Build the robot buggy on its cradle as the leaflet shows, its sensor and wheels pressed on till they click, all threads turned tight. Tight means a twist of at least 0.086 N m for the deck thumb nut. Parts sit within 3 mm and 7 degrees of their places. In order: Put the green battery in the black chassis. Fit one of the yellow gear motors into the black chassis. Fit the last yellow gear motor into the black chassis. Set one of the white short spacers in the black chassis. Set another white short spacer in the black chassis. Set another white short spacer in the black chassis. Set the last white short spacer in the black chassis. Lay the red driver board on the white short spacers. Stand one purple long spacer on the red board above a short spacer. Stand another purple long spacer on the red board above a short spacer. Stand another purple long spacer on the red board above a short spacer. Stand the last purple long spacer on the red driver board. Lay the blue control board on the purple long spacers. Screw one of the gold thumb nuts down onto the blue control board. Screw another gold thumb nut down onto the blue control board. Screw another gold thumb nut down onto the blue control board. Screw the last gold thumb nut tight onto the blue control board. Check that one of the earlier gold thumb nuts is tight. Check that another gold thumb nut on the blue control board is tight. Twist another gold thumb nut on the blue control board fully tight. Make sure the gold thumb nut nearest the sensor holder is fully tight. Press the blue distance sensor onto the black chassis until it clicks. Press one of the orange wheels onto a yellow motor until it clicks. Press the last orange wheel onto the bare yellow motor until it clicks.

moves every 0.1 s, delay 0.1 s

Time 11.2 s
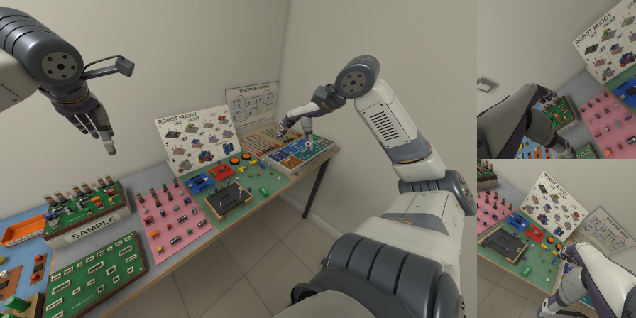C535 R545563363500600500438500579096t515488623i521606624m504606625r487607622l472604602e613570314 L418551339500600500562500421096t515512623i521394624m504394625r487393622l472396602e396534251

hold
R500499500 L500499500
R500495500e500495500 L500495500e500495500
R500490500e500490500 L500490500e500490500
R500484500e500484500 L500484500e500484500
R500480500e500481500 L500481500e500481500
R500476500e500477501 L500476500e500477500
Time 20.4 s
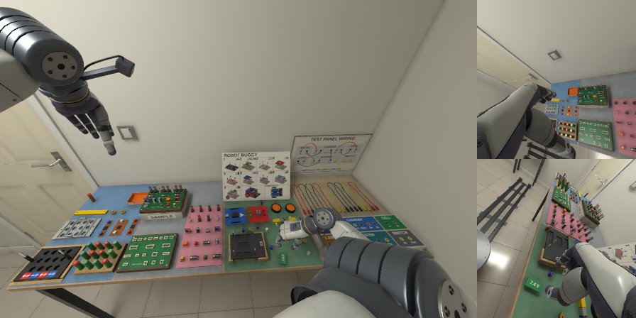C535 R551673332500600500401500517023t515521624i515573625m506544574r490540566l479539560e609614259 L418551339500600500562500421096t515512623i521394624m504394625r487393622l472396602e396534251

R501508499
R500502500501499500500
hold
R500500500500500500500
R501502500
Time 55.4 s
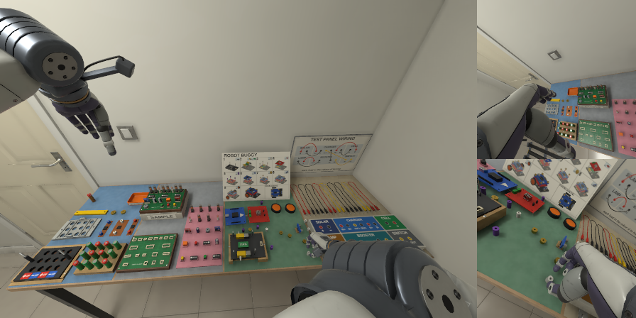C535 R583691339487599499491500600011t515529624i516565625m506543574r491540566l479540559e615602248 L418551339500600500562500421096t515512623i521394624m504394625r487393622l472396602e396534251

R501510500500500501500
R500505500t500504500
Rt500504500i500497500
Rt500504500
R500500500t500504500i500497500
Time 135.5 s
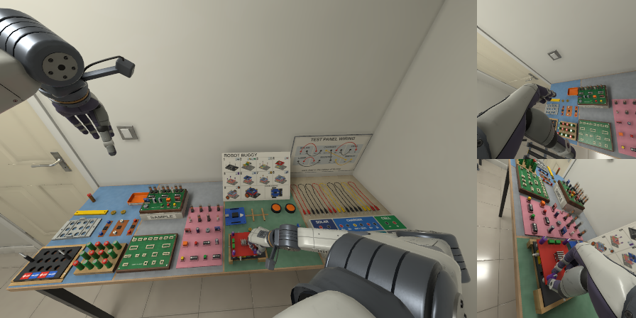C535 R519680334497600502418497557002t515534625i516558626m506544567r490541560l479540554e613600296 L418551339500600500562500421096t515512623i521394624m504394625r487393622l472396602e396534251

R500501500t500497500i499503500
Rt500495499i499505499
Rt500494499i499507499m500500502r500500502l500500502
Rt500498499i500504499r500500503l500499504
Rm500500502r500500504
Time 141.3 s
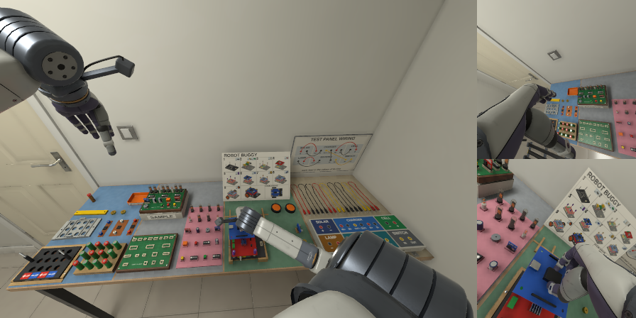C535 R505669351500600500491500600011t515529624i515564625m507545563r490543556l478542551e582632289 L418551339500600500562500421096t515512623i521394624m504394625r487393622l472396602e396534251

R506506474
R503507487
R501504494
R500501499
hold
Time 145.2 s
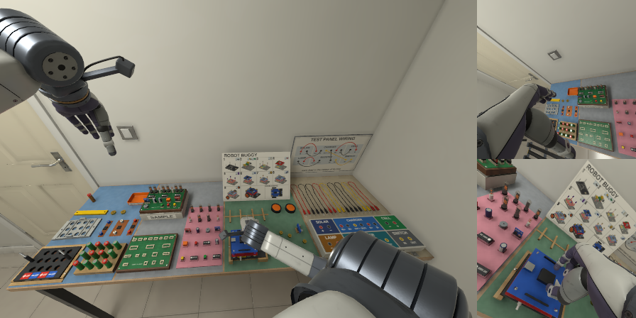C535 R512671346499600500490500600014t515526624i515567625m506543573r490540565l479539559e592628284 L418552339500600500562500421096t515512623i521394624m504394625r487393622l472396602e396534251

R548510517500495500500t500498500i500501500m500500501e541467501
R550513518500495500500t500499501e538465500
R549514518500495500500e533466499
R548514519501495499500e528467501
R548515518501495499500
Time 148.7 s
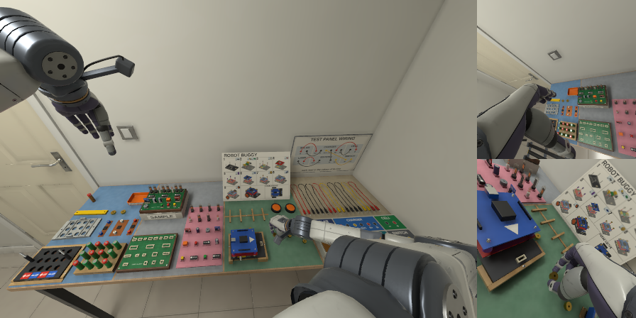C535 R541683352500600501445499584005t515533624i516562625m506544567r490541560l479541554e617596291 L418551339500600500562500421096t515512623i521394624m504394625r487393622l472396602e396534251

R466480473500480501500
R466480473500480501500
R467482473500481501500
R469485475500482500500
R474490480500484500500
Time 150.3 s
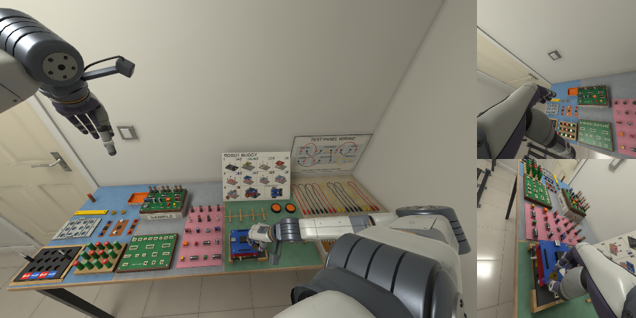C535 R519673334498600500413498550005t515533624i516562625m506544567r490541560l479541554e614589305 L418551339500600500562500421096t515512623i521394624m504394625r487393622l472396602e396534251

R500503500
R500503500
R500503500
R500503500
R500503500
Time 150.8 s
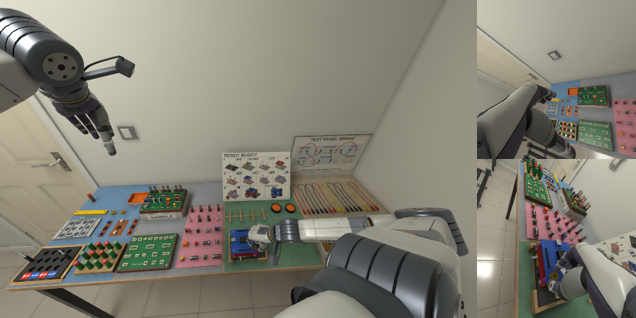C535 R519675334498600501413498550005t515533624i516561625m506544567r490541560l479541554e614590304 L418551339500600500562500421096t515512623i521394624m504394625r487393622l472396602e396534251

R500503500
hold
hold
hold
R499500500499520500500t502509497i500493498m500501499r499501499l500500499
R499500500499541500500t502512496i501490497m500501498r499501498l500500498e492562436
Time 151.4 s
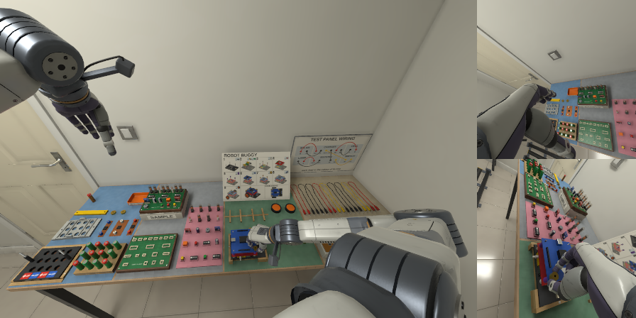C535 R519676334498600501414498551005t515533624i516561625m506544567r490541560l479541554e614595300 L418551339500600500562500421096t515512623i521394624m504394625r487393622l472396602e396534251

R501500499499553500500m500500497
R501499499499554500500m500500497r500501498l500501498
R500499500499553500500t502511497r500501498e445564438
R500500501499553499500m500501499
R500500501499553499500r500501499
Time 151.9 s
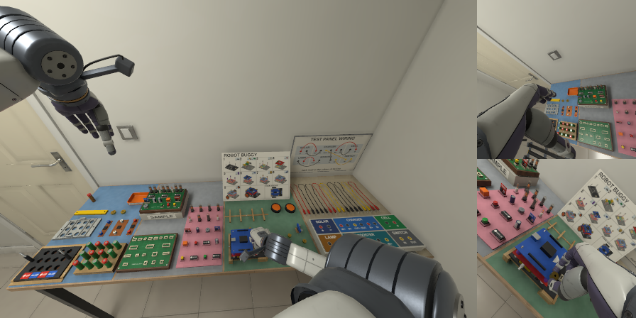C535 R519675334497600500487500599004t515534624i516561625m507545563r490543557l478542551e593629266 L418551339500600500562500421096t515512623i521394624m504394625r487393622l472396602e396534252

R499500500499554499500e425538474
R499500499499554499500e433528495
R499500500499551499500t501509498i501493498e440520506
R499500500499539498500t500503499i500497499
R499500500499521498500t500499500i500501500
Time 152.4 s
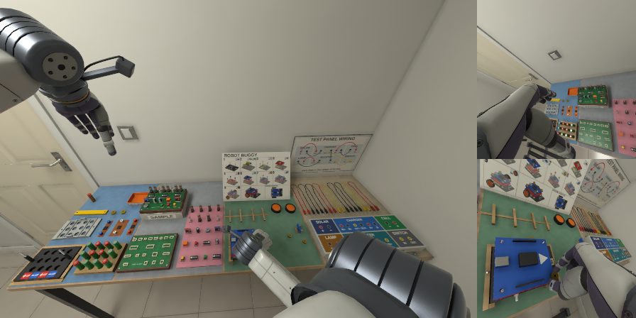C535 R519676334498600500571501571004t515534624i516561625m507545563r490543556l478542551e562642260 L418551339500600500562500421096t515512623i521394624m504394625r487393622l472396602e396534251

R500501500499489498500t501498500i500502500
R501501500500460499500t501498500e554487506
R501500499500444500500
R501500500500440501500e583464521
R500500500500440501500i500499500
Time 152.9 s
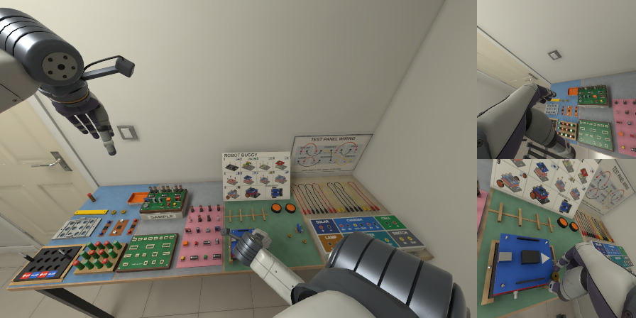C535 R519676334501600500531500595008t516531624i516563625m507545563r490543556l478542551e585634266 L418551339500600500562500421096t515512623i521394624m504394625r487393622l472396602e396534251

R499500500500441501500e573443544
R498499500500440501500i500499500
R499499500499440501500t499499500i500497500m500498511r500497510l501497509
R499499499499441501500e530417581
R499499500499448501500
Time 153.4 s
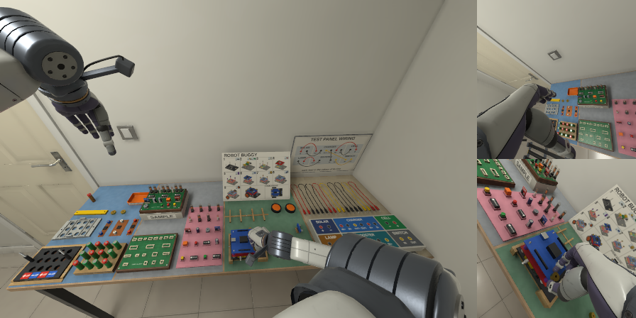C535 R519676334501600500433501574007t515531624i516562625m507543569r490541561l479540556e612600297 L418551339500600500562500421096t515512623i521394624m504394625r487393622l472396602e396534251

R500499501499484501500t500501500i500499500
R500499501500526501500t501506499i501495499m500501500r500500499l500500499
R501499498500551501500t501512497i502491497m500500497r500500497l501500497
R502499499501559500500t501513496i501490496e468580420
R501499500501561500500i501489496m500500497r500500497l501500497
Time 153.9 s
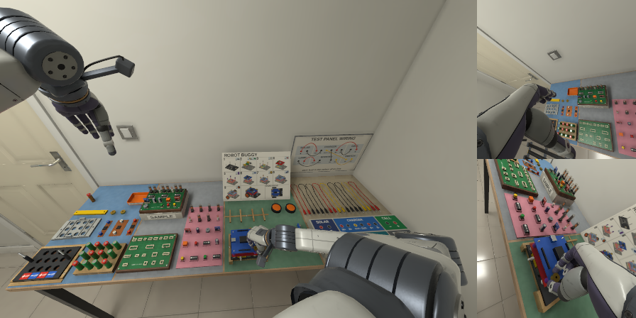C535 R519676333500600499445501583004t515533624i516560625m507544572r490540564l479539558e607614283 L418551339500600500562500421096t515512623i521394624m504394625r487393622l472396602e396534251

R500500501500560499500t501509498i502487496m500500497r500500497e435565443
R500500501500560499500m500500497l500500497
R500499500500559499500i502488496m500500497r500500497e421544471
R500499499500560499500t501512497m500500497l500501498
R500500499500555499500t501509497i501491497l500500498
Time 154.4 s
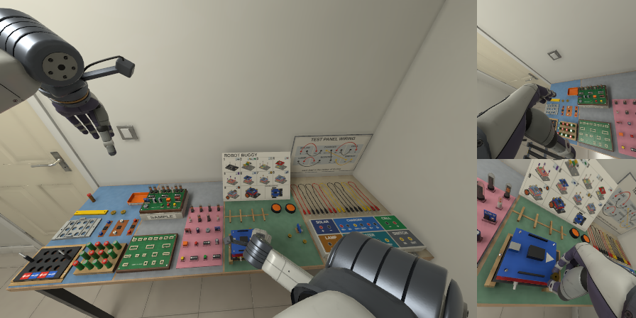C535 R519676334499600500546501589004t515533624i516559625m507544567r490540560l479539554e571640261 L418551339500600500562500421096t515512623i521394624m504394625r487393622l472396602e396534251

R499500498500521499500t500504499i500496499m499500500l501500500e470508499
R499500499500477499500t500499500i501500500m500500502r500500501l500499501
R502500499500449500500t500496500i500501499e571478510
R502499499500441500500t500496500i500501499r500500501l500500501
R501499499500439501500i500501500e582455530
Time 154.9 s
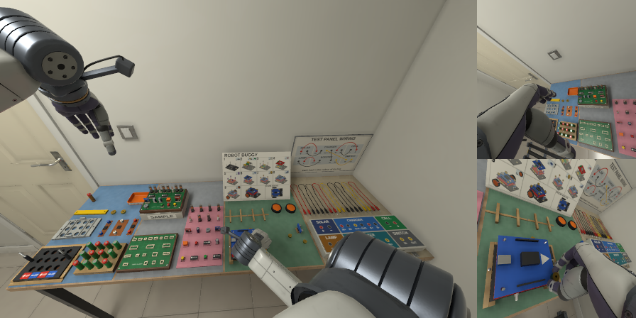C535 R520676334500600500537500593007t515530624i517562625m507544568r490540560l478539554e583635264 L418551339500600500562500421096t515512623i521394624m504394625r487393622l472396602e396534251

R499500500500439501500
R498500500499439501500i500501500m500500501r500500501l500500501e568433556
R498500500499439501500t500503500i499499500m499500506r500500506l500500505
R498499499499440501500t500504500i499498500e536416582
R498499498499443502500t500504500
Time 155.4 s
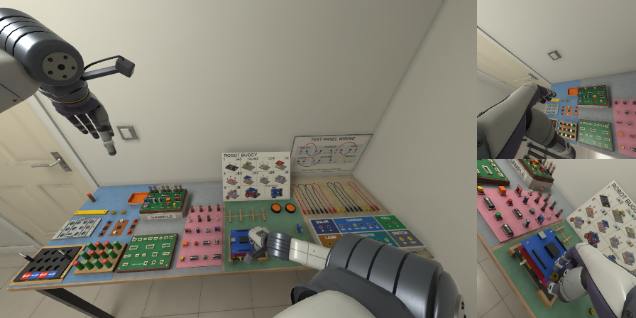C535 R519676334501600500437501578008t515530624i516562625m506543572r490540564l478539558e612603294 L418551339500600500562500421096t515512623i521394624m504394625r487393622l472396602e396534251

R500499500500474501500t500499500i500497500
R501499501500518501500t500501500i500499500
R501499498500546501500t500507498i501495498m500500499r500501499l501500499
R502499499500555500500t501513496i501493497m500500497r500500497l501500497e474575424
R501499500500558500500t501513496i501490497
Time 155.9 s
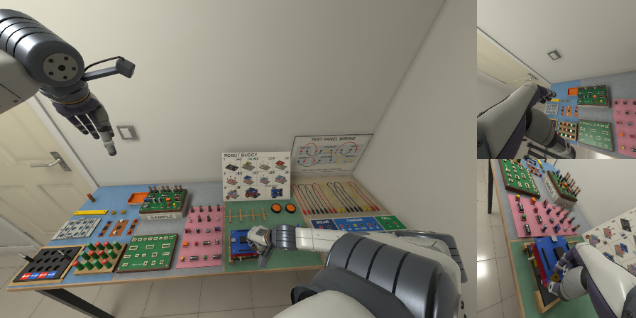C535 R519676333500600499441501581005t515532624i516560625m506544573r490540565l479539559e609612284 L418552339500600500562500421096t515512623i521394624m504394625r487393622l472396602e396534251

R500499501501558499500t501511497i501489497m500500497r500500497l501500497e439567442
R500499501500547499500t501510497m500500497r500500497l501500497
R500499500500524499500m500500497r500500497
Rm500500497r500500497l500500498
hold
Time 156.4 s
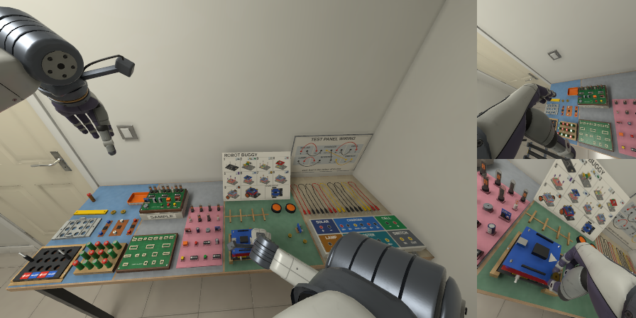C535 R520675333500600499511501599004t515533624i516560625m506544569r491540560l480539554e589632266 L418551339500600500562500421096t515512623i521394624m504394625r487393622l472396602e397534251

Rm500500497r499501497l500501498
R500500500500503499500
R500500500500523499500m500500497
R500500500500544500500m500500497r500501499l500501499e440527484
R500499499500556500500
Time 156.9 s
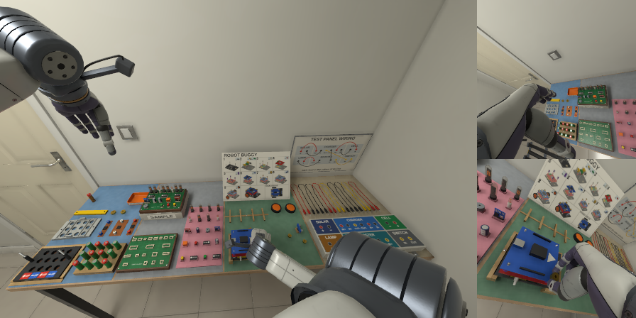C535 R519676334500600500531500595004t515533624i516560625m506544564r490540557l479540552e577638262 L418551339500600500562500421096t515512623i521394624m504394625r487393622l472396602e396534251

R500499499500551499500t501508498i501493498m500501499
R500500499500512499500t500503499i500497499m500500501e483505500
R500500499500470499500t500498500i500501500r500499500l500499501
R503499499500446500500t500496500i500502500e575476512
R502499499499440501500
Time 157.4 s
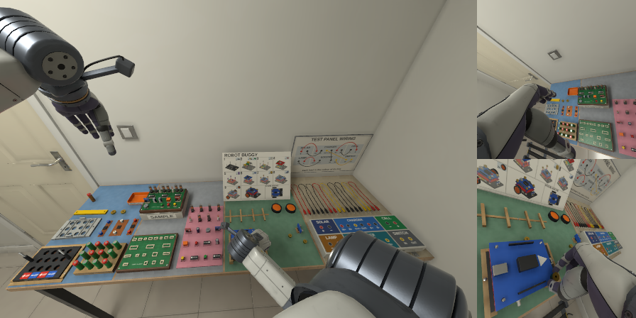C535 R520676334501600500552500585007t516532624i515562625m506544564r490541557l478540552e576638262 L418551339500600500562500421096t515512623i521394624m504394625r487393622l472396602e397534251

R501500499499438501500e583452533
R498501500500439501500i500501500m500500502r500500502l501500501
R498500500500439501500i500502500m500499505r500500504l500500502e567431559
R499500499500439501500t500504500i500496500m500499510r500500508l501499507
R499500498499440501500t500499500m500500508r500500507
